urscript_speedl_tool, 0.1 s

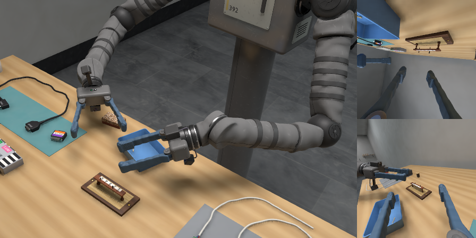R -186 698 855, 26 16 -95, -97 0 -26, 124. L -99 681 729, -95 26 -17, 17 0 -98, 60. Camera 798, 3 60 80, 100 -6 0

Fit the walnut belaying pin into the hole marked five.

halt
